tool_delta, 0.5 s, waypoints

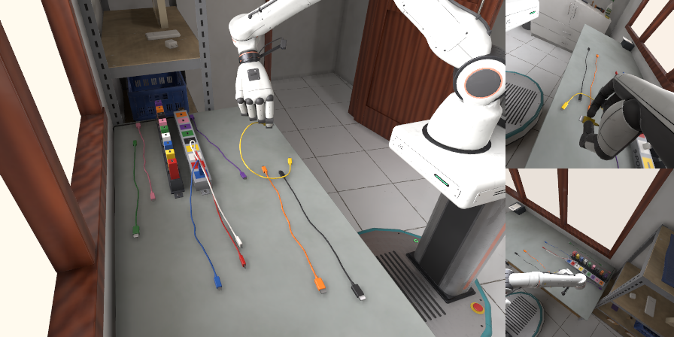R 46 544 946, 15 99 0, 9 -1 -100, 1, tips 24 50 156, 26 80 158, 9 64 89, -15 61 79, -31 60 72. Base. Camera 651, 0 61 80, 100 0 0

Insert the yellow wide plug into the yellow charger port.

R488505492507477485499t502515492i502486492m500499500r500501500l501500500
